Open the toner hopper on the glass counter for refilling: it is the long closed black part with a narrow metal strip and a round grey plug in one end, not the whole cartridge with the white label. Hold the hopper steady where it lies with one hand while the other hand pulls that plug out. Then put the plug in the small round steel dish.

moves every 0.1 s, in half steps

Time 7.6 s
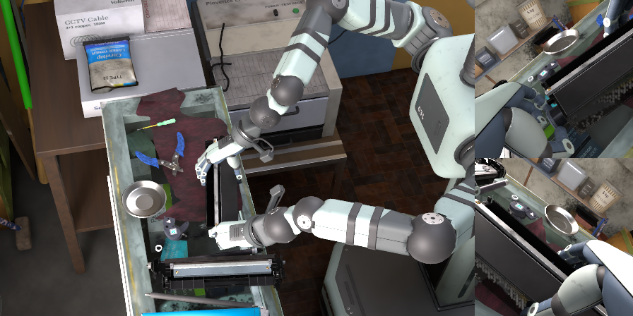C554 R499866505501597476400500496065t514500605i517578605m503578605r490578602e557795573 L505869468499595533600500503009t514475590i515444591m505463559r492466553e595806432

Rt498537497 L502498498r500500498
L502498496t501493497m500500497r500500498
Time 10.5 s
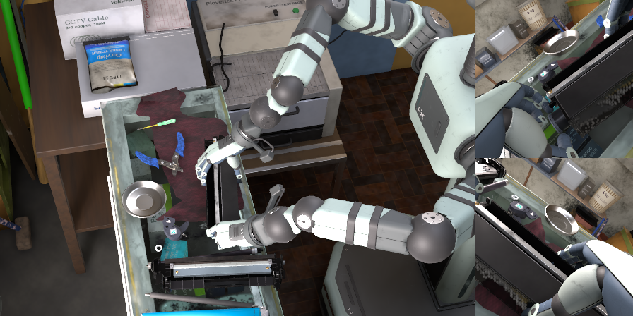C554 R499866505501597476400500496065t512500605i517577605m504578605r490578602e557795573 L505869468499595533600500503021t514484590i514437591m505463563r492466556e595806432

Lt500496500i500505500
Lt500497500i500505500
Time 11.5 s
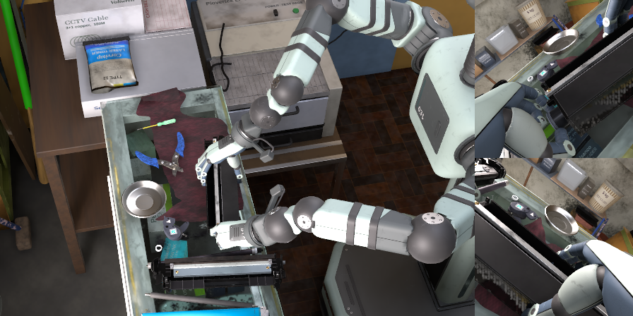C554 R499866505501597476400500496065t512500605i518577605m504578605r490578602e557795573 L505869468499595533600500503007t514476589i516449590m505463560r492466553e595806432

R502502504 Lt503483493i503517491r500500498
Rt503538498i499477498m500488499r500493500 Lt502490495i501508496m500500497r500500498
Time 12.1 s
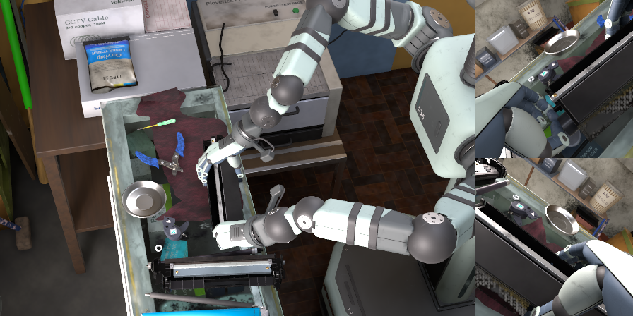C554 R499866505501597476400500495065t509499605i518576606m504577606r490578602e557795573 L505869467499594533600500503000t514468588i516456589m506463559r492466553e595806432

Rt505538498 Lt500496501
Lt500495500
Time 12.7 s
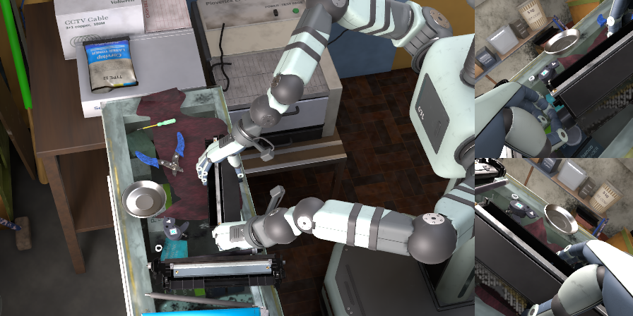C554 R499866506501597476400500495065t513499605i518576606m504577606r490577602e557795574 L505869467499595533600500503000t515464590i516454591m506463561r492466555e596806432

R500494518 L502498496t501496496i501506496r500500499
R502496516 Lt500505500i500496499m500500501r500500501
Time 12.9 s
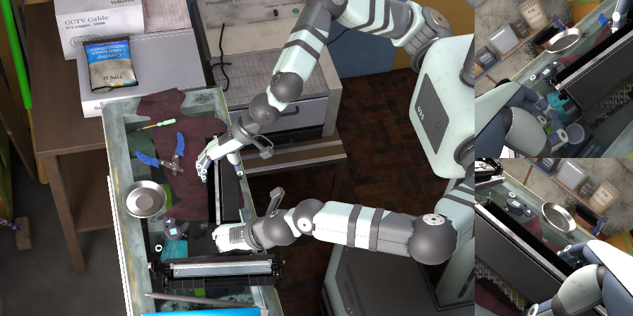C554 R499866508501597476400500496065t513499605i518576606m504577606r489577602e557795576 L505869466499594533600500503000t515464589i516455591m506463559r492466553e596806432

R502498512 L504498502496500500500t499516502i498485501m500500503r500500502
R502500510 L508500504490500500500t499519502i498481502m500501503r500500502
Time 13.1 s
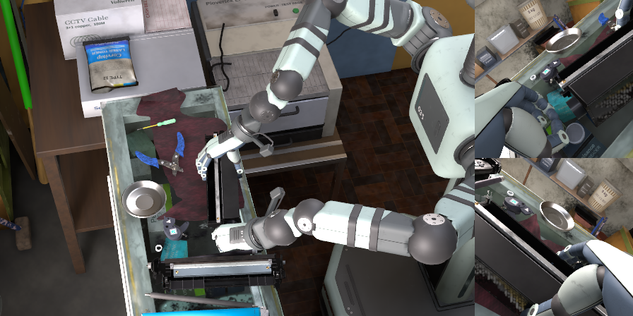C554 R499866509501597476400500496065t513499605i518576606m504577606r489577602e557794577 L505869466499595532600500503000t515466589i516454590m506463560r492466553e596806432

L510502508482500500500i498485501m500500502r500500502
R502500504 L512504510478500498500t499509501
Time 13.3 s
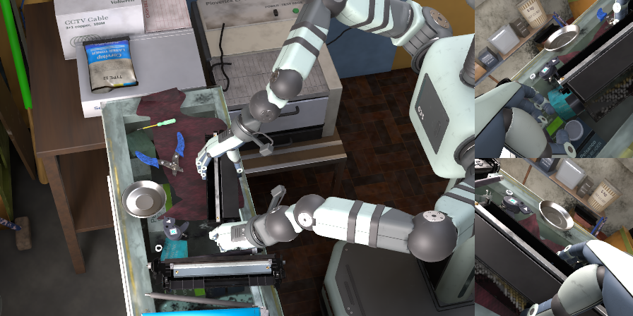C554 R499866509501597476400500496065t513499605i518576606m504577606r489577602e557794577 L506870466499597526600500503017t514481591i514439592m506464562r492466555e595804433

L510504510476500498500t500504500
L508504510478500500500
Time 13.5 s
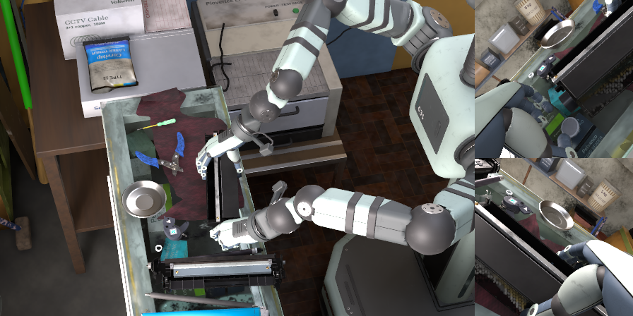C554 R499866510501597476400500496065t513499605i518576606m504577606r489577602e557794577 L507871467500598518600499503022t513484591i514436591m506463562r492466556e594802436

L506502508482500500500
L506504506486500500500
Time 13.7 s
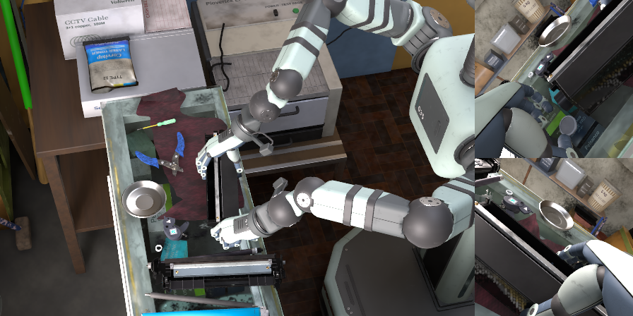C554 R499866510501597476400500496065t513499605i518576606m504577606r489577602e557794577 L507871467500599511600499503022t514485591i514436591m506463562r492466556e593800438

L504502506490500500500
L504500504
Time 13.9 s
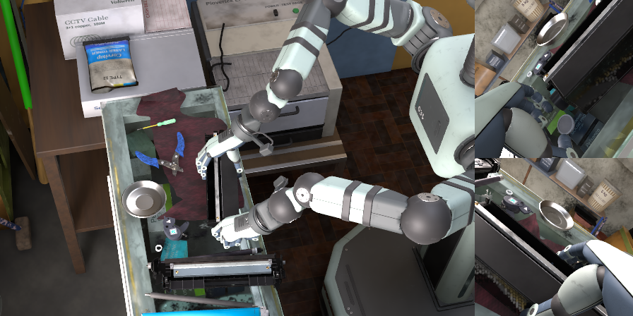C554 R499866510501597476400500496065t513499605i518576606m504577606r489577602e557794577 L508871468500600507600499503022t514485591i514436591m506463562r492466556e593799439

hold
hold
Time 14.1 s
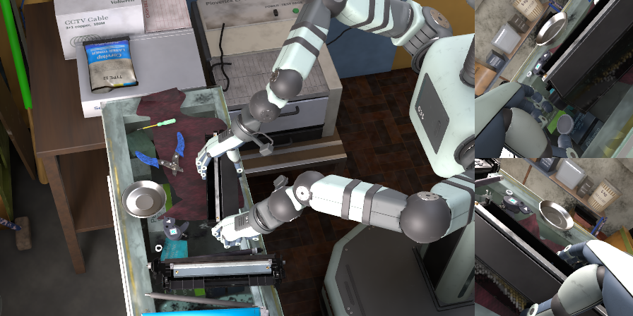C554 R499866510501597476400500496065t514499605i518576606m504577606r489577602e557794577 L508871468501600507600499503022t514485591i514436591m506463562r492466556e592799439

hold
L500506502
L498514502
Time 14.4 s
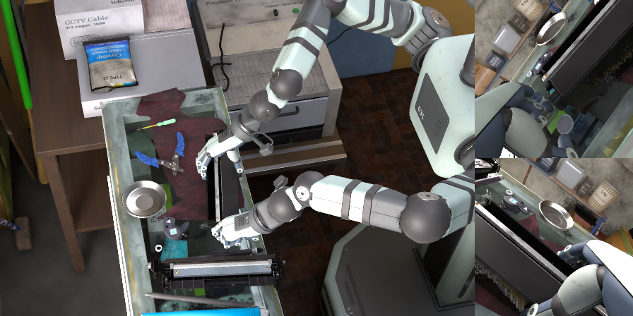C554 R499866510501597476400500496065t514499605i518576606m504577606r489577602e557794577 L508872468500600507600499503022t514485591i514436591m506463562r492466556e592799439

L500516502
L500512502
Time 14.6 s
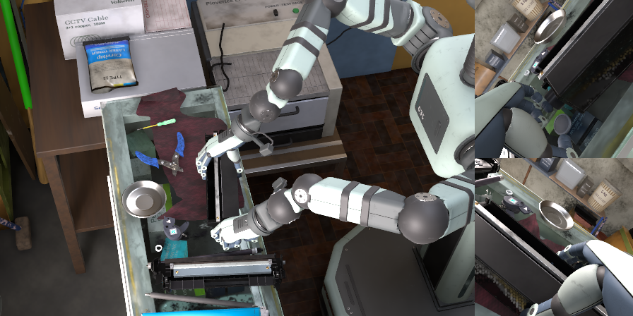C554 R499866510501597476400500496065t514499605i518576606m504577606r489577602e557794577 L507873468500600507600499503022t514485591i514436591m506463562r492466556e592800439

L502506502
hold
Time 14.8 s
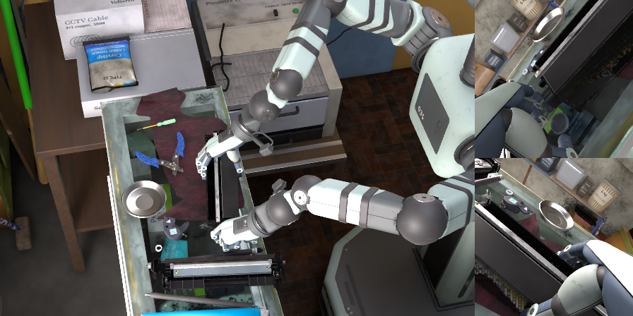C554 R499866510501597476400500496065t514499605i518576606m504577606r489577602e557794577 L507875468501600507600499503022t514485591i514436591m506463562r492466556e591801439

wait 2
Ri499476498m499488499r500492500
L502500502
hold
L502502502
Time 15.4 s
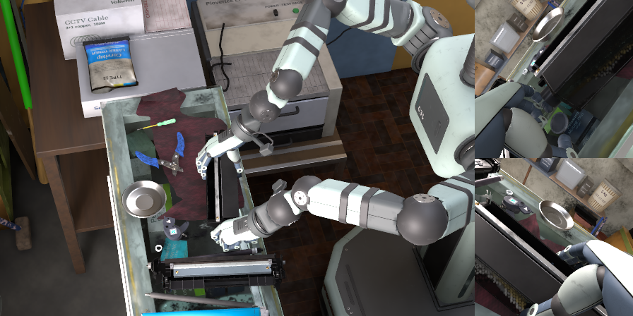C554 R499866509501597476400500496065t513499605i517576606m503577606r489577602e557794577 L507875468500600507600499503022t514485591i514436591m506463562r492466556e591801439

Rt500537498 Lt500496499i500503500
Lt500495500i500505501
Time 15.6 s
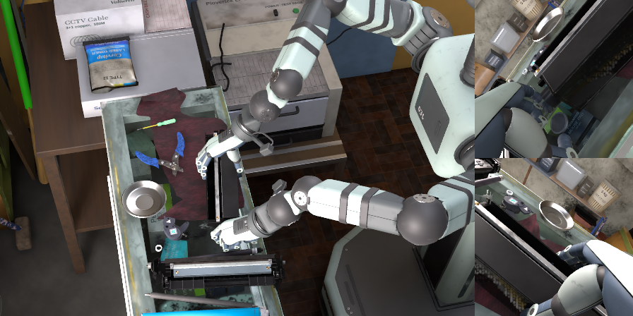C554 R499866509501597476400500496065t513499605i517576606m503577606r489577602e557794577 L507875468500600507600499503020t514483590i514437591m506463562r492466556e591801439

hold
Lt500497500i500505500
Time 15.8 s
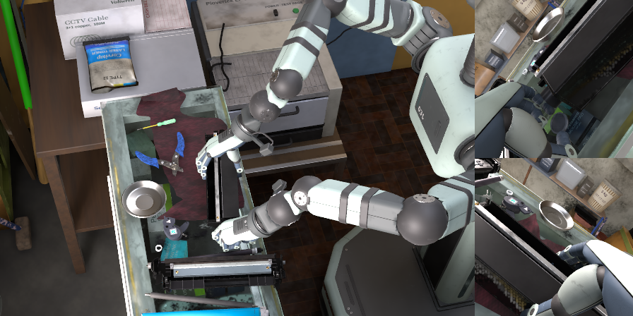C554 R499866509501597476400500496065t513499605i517576606m503577606r489577602e557794577 L507875468500600507600500503016t514481591i514440591m506463562r492466556e591801439

Li500505500
Lt501498500i501505500
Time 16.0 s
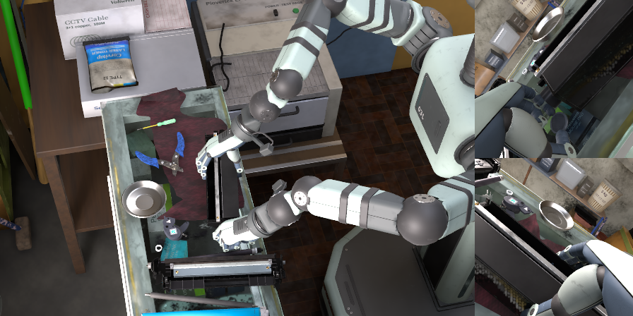C554 R499866509501597476400500496065t513499605i517576606m503577606r489577602e557794577 L507875468500600507600499503013t514479590i514444591m506463562r492466556e591801439

Lt501498500i501504501
Lt500497500i500502501
Lt500500499i500501499
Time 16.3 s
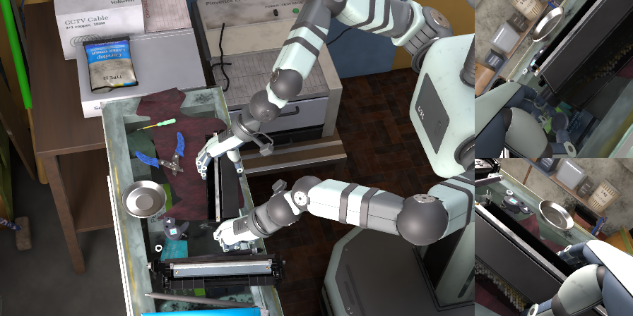C554 R499866510501597476400500496065t513499605i517576606m503577606r489577602e557794577 L507875468500600507600499503011t514479591i515445592m506463562r492466556e591801439

Lt500498498i500503498m500500497r500500498
hold
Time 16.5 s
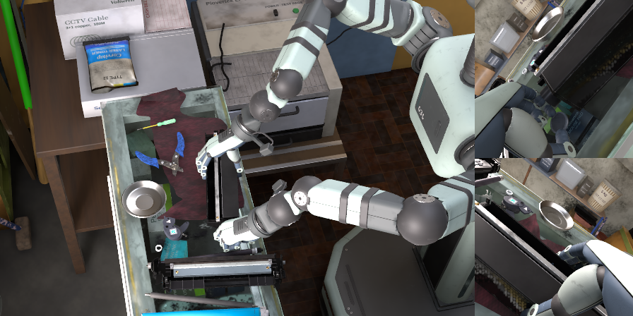C554 R499866510501597476400500496065t513499605i517576606m503577606r489577602e557794577 L507875468501600507600499503011t514479590i515446591m506463561r492466555e591801439

Rt499537498i500476498 Lt500496499i500504499r500500497
Lm500500497
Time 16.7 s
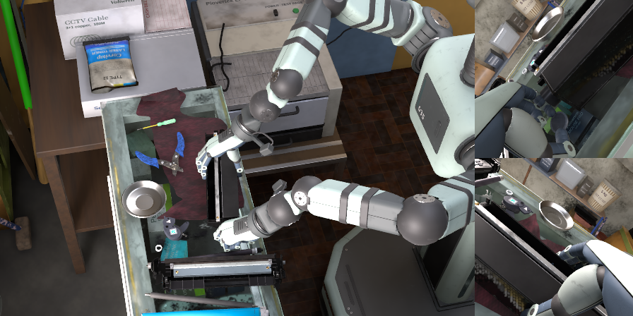C554 R499866510501597476400500496065t513499605i517576606m503577606r489577602e557794577 L507875468501600507600499503011t514478590i515445591m506463560r492466553e591801439

Li501504499r500500498
Lm500500497r500500498
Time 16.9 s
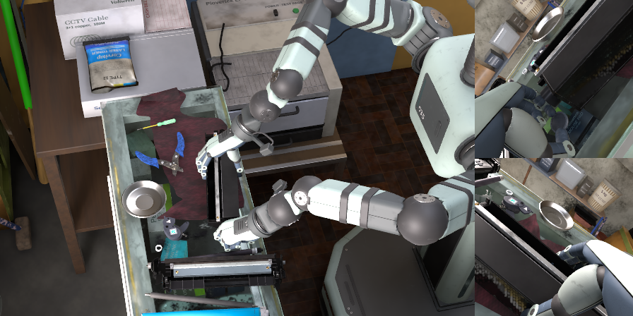C554 R499866510501597476400500496065t513499605i517576606m503577606r489577602e557794577 L507875468500600507600499503011t514478590i515445591m506463558r492466552e591801439

L500498502
L500492500m500500498r500500498
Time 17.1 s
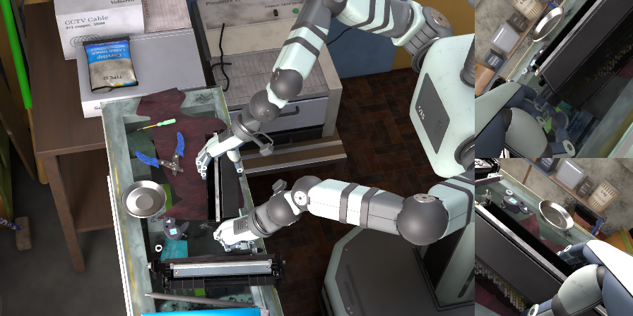C554 R499866510501597476400500496065t513499605i517576606m503577606r489577602e557794577 L507875468501600507600499503010t514477590i515445591m506463556r492466551e591801439

R502498500 L500482498r500499498
R502496498 L500470496t500499499
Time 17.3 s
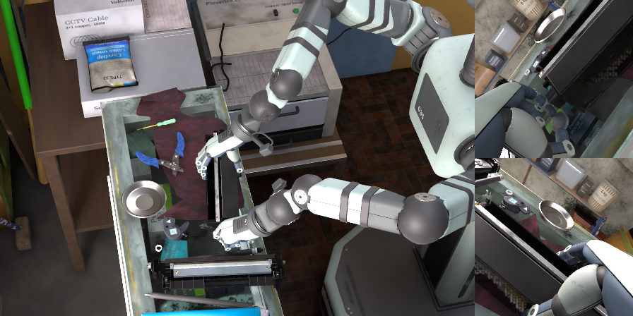C554 R499866509501597476400500496065t512499605i517576606m503577606r489577602e557794577 L507873467501600507600499503010t514477590i515445591m506463556r492465550e592800439

R502496494 L496460494i500503499
R502496490 L490448488m500500501
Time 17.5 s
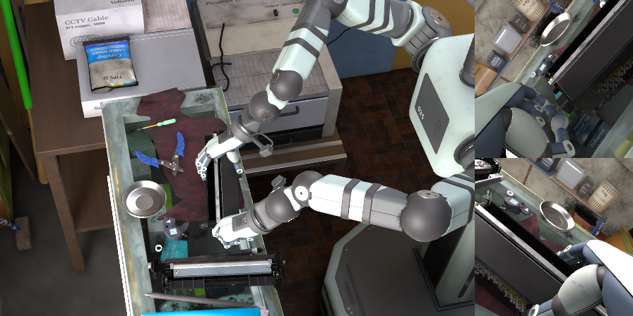C554 R499866508501597476400500496065t512499605i517576606m503577606r489577602e557794576 L506868466501600507600499503010t514477590i515445591m506463555r492465549e593799439

R502494488498500500500 L478442488504494502500r500500501
R502494488 L466442488508484506500
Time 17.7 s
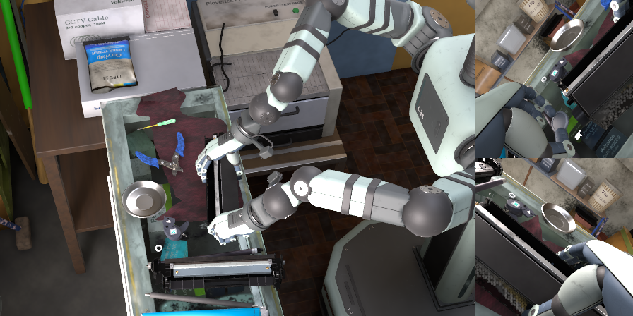C554 R499866507501597476400500496065t512499605i517576606m503577606r489577602e557795575 L504864465500600508600500504010t514477590i515445591m506463556r492465549e593796441

R504498490 L458448492512478508500
R504502494 L454458497514476508500
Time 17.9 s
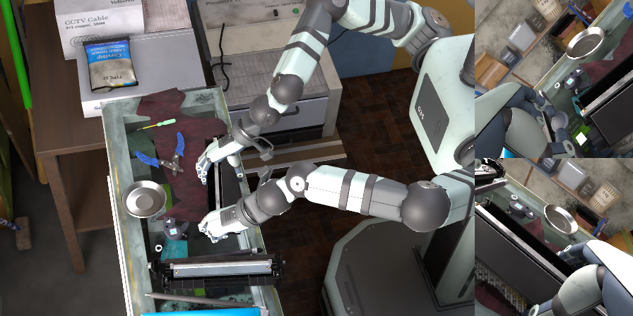C554 R499866506501597475400500496065t512499605i517576606m503577606r489577602e557795574 L498857463495599513599503515010t514477590i515445591m506463556r492465550e592796443

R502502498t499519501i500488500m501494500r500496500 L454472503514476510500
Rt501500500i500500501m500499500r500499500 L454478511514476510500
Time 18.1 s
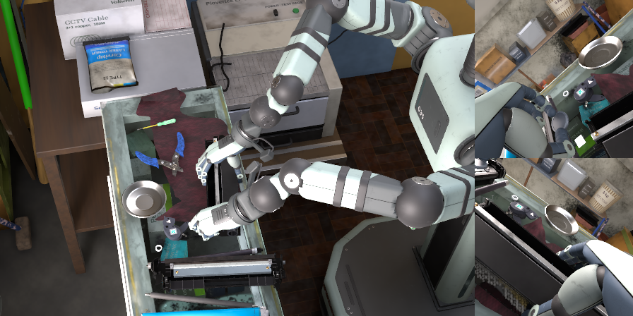C554 R499866505501597475400500496066t512498605i517576606m503577606r489577602e557795573 L494855464492598517598505522010t514477590i515445591m506463556r492465550e589796445

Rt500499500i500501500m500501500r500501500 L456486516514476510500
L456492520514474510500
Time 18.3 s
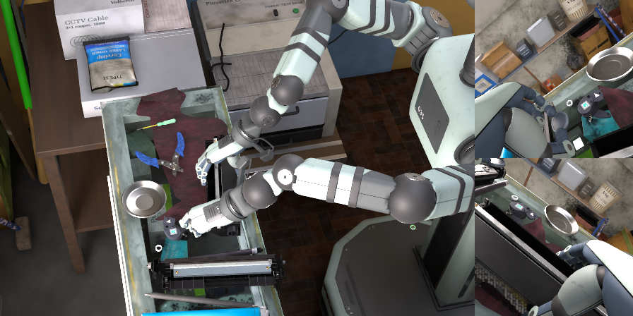C554 R499866505501597475400500496070t512495604i517578606m503578605r489578602e557795573 L487853466485596522594507533010t514477590i515445591m506463556r492465550e587798448

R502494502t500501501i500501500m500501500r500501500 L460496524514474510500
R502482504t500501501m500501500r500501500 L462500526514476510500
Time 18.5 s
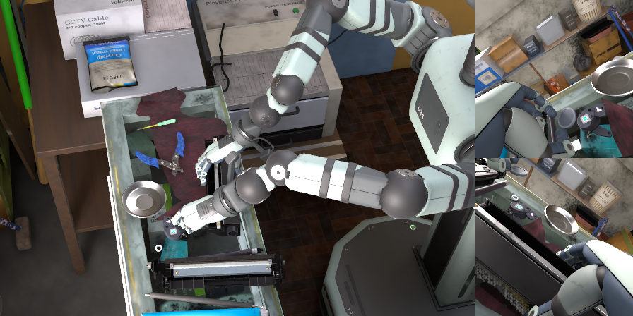C554 R499866505501597475400500496072t512494604i517579606m503579606r489579602e557795573 L483853468480595526590508542009t514477590i515447591m506463556r492465550e584799452

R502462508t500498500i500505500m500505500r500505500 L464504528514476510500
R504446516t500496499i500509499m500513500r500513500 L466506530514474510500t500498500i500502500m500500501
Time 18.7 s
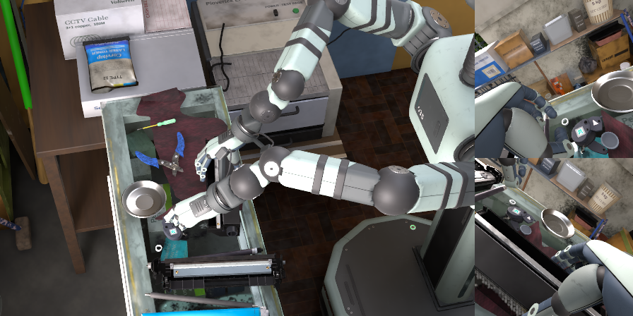C554 R499861506501597475400500496075t512494605i517582606m503582606r489582602e558793574 L478853471474592528586509550008t514476590i515448590m506463556r492465550e581801455

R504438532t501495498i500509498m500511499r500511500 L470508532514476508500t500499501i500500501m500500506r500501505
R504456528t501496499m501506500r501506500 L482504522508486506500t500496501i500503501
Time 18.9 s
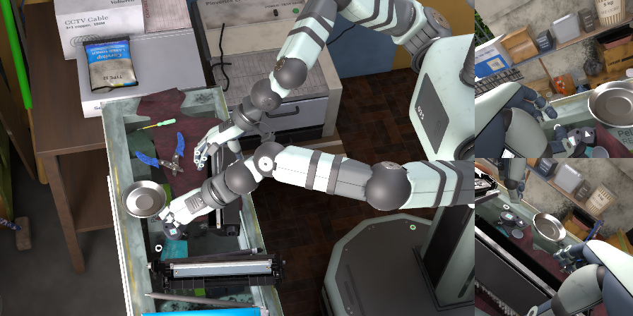C554 R499855509501597475400500496081t513491604i517588604m503590605r489590602e560790577 L475854474469590531581508558007t514476590i515449591m506463560r492466553e578804459

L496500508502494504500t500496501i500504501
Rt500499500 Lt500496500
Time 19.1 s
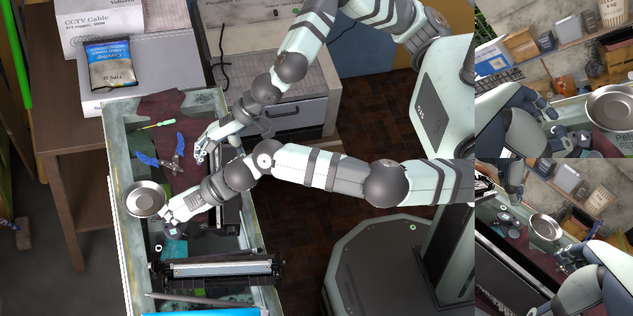C554 R499854510501597475400500496081t513489603i517589604m503590606r490590603e561788578 L474854475468590530581509559003t514473591i515451592m506463562r492466555e578804460

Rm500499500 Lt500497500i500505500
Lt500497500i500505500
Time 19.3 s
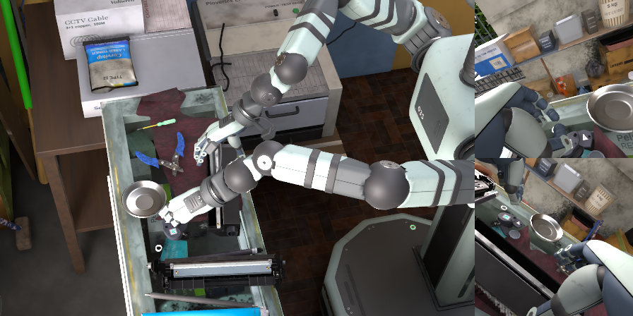C554 R499854510501597475400500496081t513489603i517589604m504590606r490590603e561789578 L474854474468590530580509559000t514471591i515454592m506463562r492466555e578804460

Lt500497500i501505500
Lt500499500i500499500
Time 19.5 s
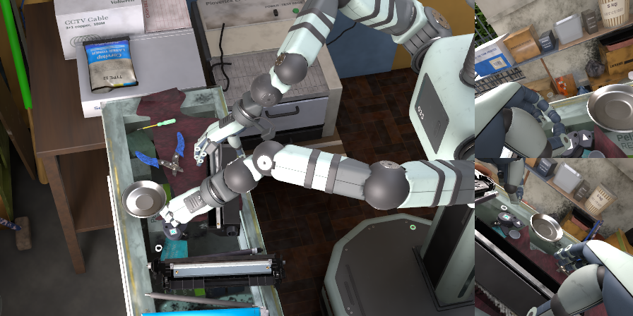C554 R499854510501597475400500496081t513489603i517589604m503589606r490590603e561789578 L474854474468590530581509559000t514470591i516456592m506463562r492466555e578804460

R504488512 Lt500504500i499492500
R504476524 Lt500508500i498488499
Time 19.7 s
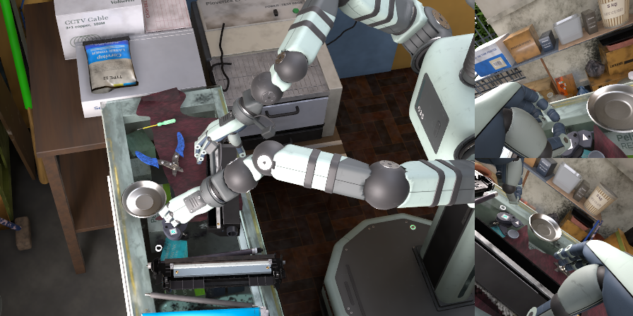C554 R500853511501597475400500496081t513489603i517589604m503589606r490590603e561788579 L474854474468590530581509559001t514471591i515452592m506463562r492466555e578804460

R504464542 L506500504498504500500t499510500i498487500
R505458558 L508502510494508498500t499511501i498488500
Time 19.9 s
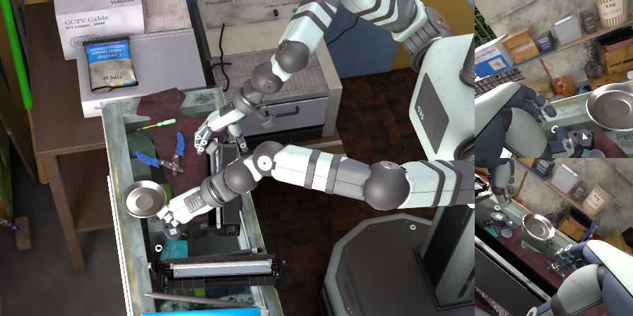C554 R500850515501597475400500496081t513489603i517589604m503589606r490590603e562786583 L475854474468590530581509558009t514476591i515445591m506463562r492466555e578804460

R505458572 L508504512490512496500i499492500
R505460582 L508508514486518494500t500504500
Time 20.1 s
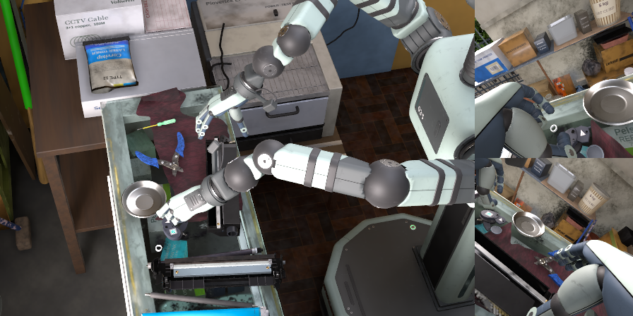C554 R500844524501597475400500496081t513489603i517589604m503589606r490590603e564783590 L475855476472592528585510552019t513483592i514438592m506463562r492466555e578804460

R505464588 L508512514484524492500t500502499
R507470588 L506514514482526492500
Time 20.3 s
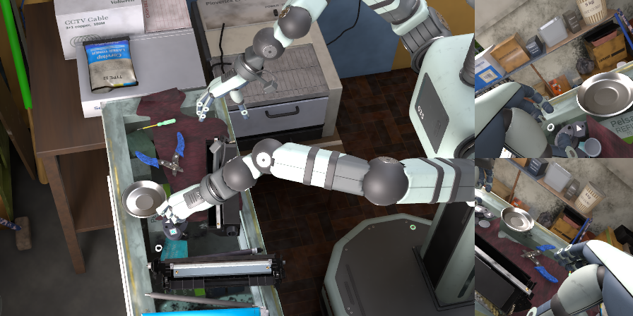C554 R501841534501597475400500496081t513489603i517589604m503589606r490590603e566782598 L476857477477594524589511543020t514483591i514437592m506463562r492466555e577804462

R507474586 L506514512480528492500
R507476584 L506516508478528492500
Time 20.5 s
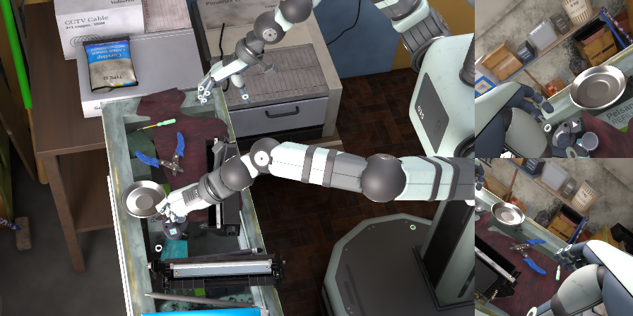C554 R501838543501597475400500496081t513489603i517589604m503589606r490590603e569781606 L476859478482597519594511533021t513484590i514437592m506463562r492466555e577804464

R507480574 L504516508478528492500
R507486562e513510546 L504516508480528490500
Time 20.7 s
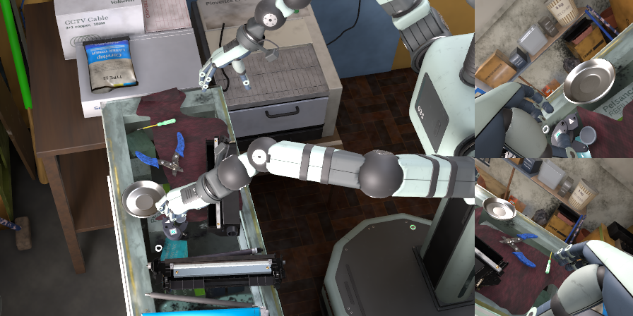C554 R502837549501597475400500496081t513489603i517589604m503589606r490590603e572781613 L476860479486598514596510525021t513484590i514437592m506463562r492466555e576804466

R505490546e508512534 L504516508480528490500
R504492534 L502518506480528490500
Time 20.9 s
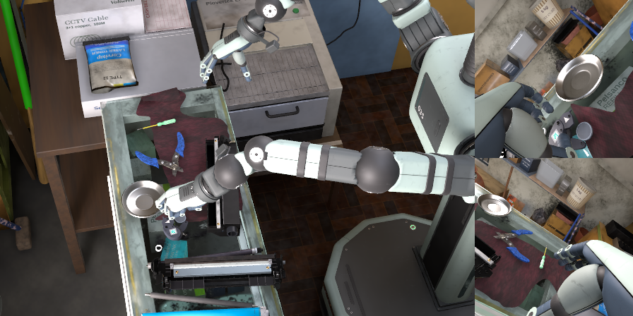C554 R502836555501597475400500496081t513489603i517589604m503589606r490590603e573782617 L477862480492600506599507511021t513484590i514437592m506463562r492466555e575806469

R504496518 L502518504480526492500
R504498506 L504518504482526492500
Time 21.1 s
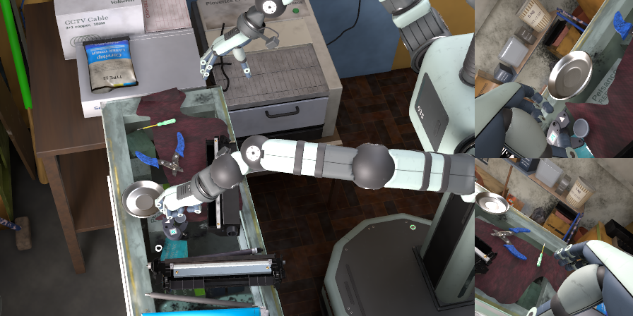C554 R502836557501597475400500496081t513489603i517589604m503589606r490590603e574783619 L476864480496600499600504501021t513484590i514437592m506463562r492466555e573807473

L506518502486522494500
L504518502488518496500
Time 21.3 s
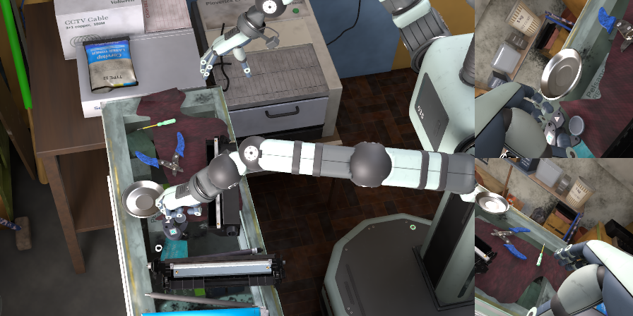C554 R502836557502597475400500496081t513489603i517589604m503589606r490590603e574783619 L477866480498600494600502493021t513484590i514437592m506463562r492466555e573809475

L504518502492510496500
L504522504496504498500
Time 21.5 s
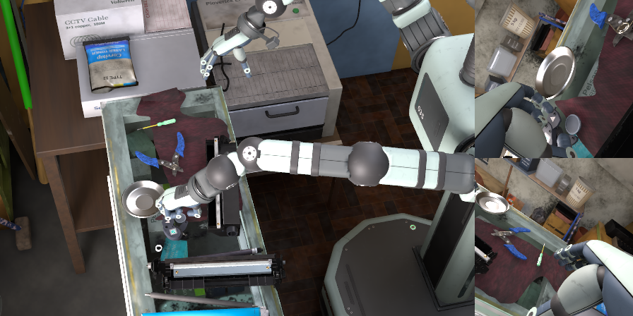C554 R502835557502597475400500496081t513489603i517589604m503589606r490590603e574783619 L476869481499600491599500490021t513484590i514437592m506463562r492466555e572811476

L506516502
L506506500
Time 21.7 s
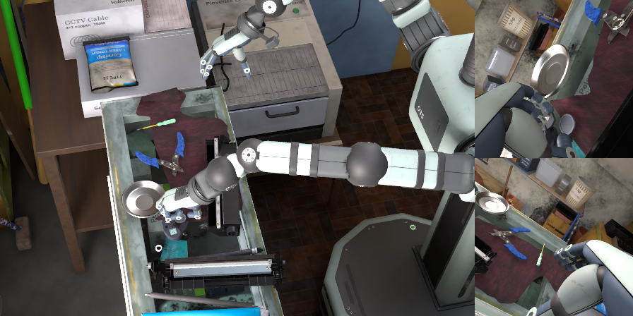C554 R502836557502597475400500496081t513489603i517589604m503589606r490590603e574783619 L477870481499600491599500489021t513484590i514437592m506463562r492466555e572812477

hold
hold
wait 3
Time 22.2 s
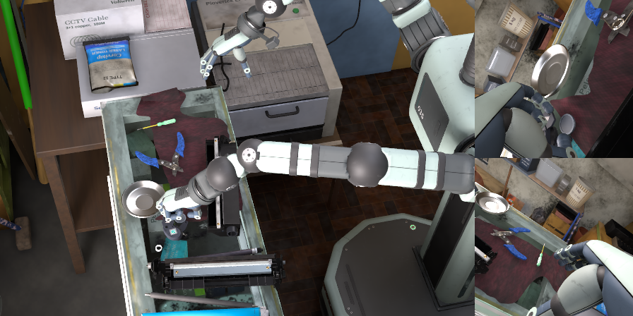C554 R502835557501597475400500496081t513489603i517589604m503589606r490590603e574783619 L477870481499600491599500490021t513484590i514437592m506463562r492466555e572812476

R504498496 L506498494
hold
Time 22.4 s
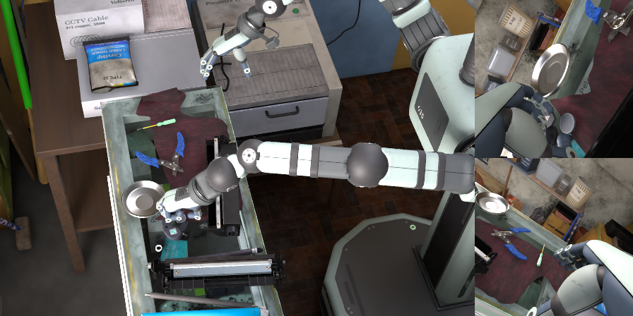C554 R502835557502597475400500496081t513489603i517589604m503589606r490590603e574783619 L477870481499600491599500490021t513484590i514437592m506463562r492466555e572811476

R504498496 L506498496
hold
